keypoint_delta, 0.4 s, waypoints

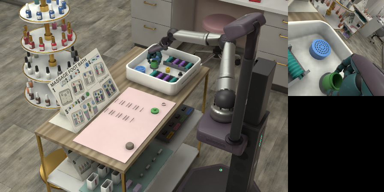R 65 1409 2238, 1 100 1, -97 0 23, 25, tips 14 19 124, 15 71 125, 7 45 63, -10 42 56, -22 42 51. Base. Camera 1474, 0 60 80, 100 0 0

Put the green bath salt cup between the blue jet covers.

R500506500485500502515500495t502511499i501488498m500500500r500500500l500500500 B500500500
